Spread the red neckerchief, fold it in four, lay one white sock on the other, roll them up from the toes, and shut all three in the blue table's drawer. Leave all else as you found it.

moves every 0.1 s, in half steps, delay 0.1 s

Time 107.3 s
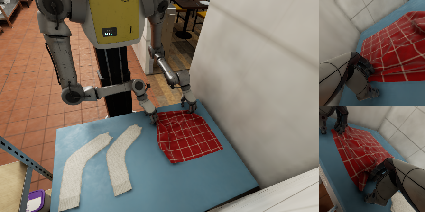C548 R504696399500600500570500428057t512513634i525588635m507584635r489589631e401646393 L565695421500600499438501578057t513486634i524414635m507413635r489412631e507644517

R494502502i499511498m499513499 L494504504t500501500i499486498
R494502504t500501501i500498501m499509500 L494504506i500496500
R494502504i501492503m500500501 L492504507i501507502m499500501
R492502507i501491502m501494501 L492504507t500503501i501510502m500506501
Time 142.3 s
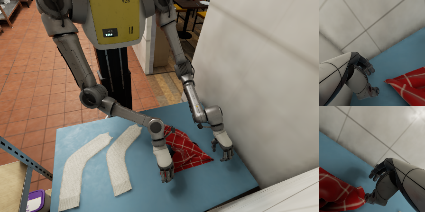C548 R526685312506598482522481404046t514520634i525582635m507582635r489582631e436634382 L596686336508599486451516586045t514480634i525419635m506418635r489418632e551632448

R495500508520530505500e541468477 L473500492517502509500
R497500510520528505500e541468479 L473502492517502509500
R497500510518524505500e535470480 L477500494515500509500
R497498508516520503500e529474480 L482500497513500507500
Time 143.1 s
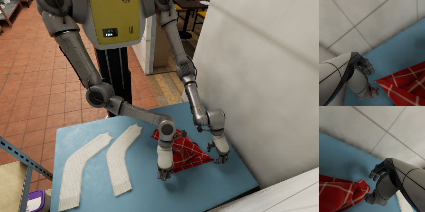C548 R525686314500600500498500400046t514520634i525582635m507582635r489582631e444627376 L590687335500600501451500587045t513480634i525419635m506418635r489418632e551629441

hold
hold
L496498500
hold
L496496500
L496496500
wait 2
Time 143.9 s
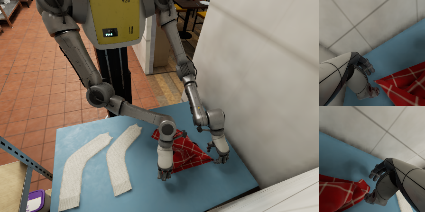C548 R525686314500600500498500400046t514520634i525582635m507582635r489582631e444627376 L590687334500600500451500587045t513480634i525419635m506418635r489418632e551629440

R496506500500504500500 L496506500
R494520498498510500500e513488491 L494518500
R494532496498516500500e519480487 L494528498500502500500
R491534493500516500500e523478486 L494532498
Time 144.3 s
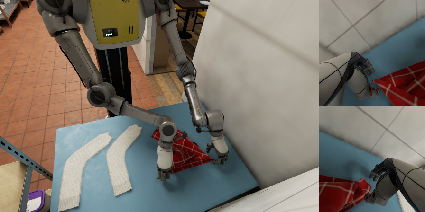C548 R525691314500600499490499401046t514520634i525582635m507582635r489582631e446625375 L589691334500600501452499588045t513480634i525419635m506418635r489418632e550629440

R494530494500514498500e528478494 L494528498
R494524496500512498500e526480498 L494522500498500498500
R494514498500510500500e522484500 L496512500
L496504502
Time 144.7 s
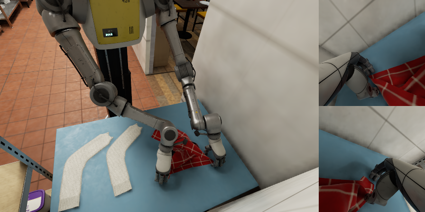C548 R524695313500600499483499402046t513519634i525582635m507582635r489582631e450622374 L589695334500600500452500588045t514480634i525419635m506418635r489418632e548629438

hold
hold
R496504502t500502500i500498500m500498500r500498500 L498504500t501497500i500501500m500502500r500502500
Rt501504500i500495500m500495500r500495500 Lt501494500i500504500m500505500r500505500
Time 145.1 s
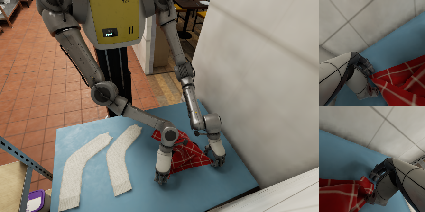C548 R524695313500600500482500402045t514520634i525581635m507581635r489581631e450622374 L589695334500600500452500588045t514480634i525419635m506420635r489419632e548629438

Rr500495500e502492494 L496506502m500505500r500505500
Rt501504500i500495500m500495500r500495500 Li500504500m500505500r500505500
R496504500t501504500i500495500m500495500r500495500e501492490 Li500504500m500505500r500505500
Ri500496500m500495500r500495500e499494492 Lt501495500m500505500r500505500
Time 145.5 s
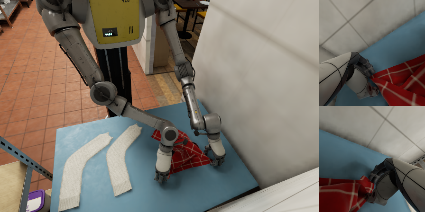C548 R524695313500600500482500402037t514522634i525575635m507575635r489575631e450621373 L588695334500600500452500588038t514479634i525424635m506425635r489425632e548629438

R496504502i500495500m500495500r500495500 Lt501494500i500504500m500505500r500505500
Rt501504500i500495500m500495500r500495500e502494496 L498506500i500504501m500505500r500505500
Ri500495500m500495500r500495500 Lt501493500m500505500r500505500
Rt501504500i500495500m500495500r500495500 Lt501492499i500505500m500505500r500506500
